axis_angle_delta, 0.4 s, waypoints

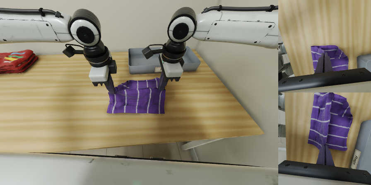R 441 -86 91, 6 1 -100, 99 11 6, 2. L 410 142 92, 6 0 -100, 99 11 6, 3. Base. Head 3 53. Camera 144 4 436, 60 3 -80, 5 -100 0

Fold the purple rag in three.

right position: -2.5 -0.3 2.6; rotation: -0.02 0.65 -0.76 0.8; gripper: 0.0
left position: -0.9 0.2 2.6; rotation: -0.08 0.52 -0.85 1.5; gripper: 0.0
base: 0.0 0.0 0.0
head: 0.1 -0.1
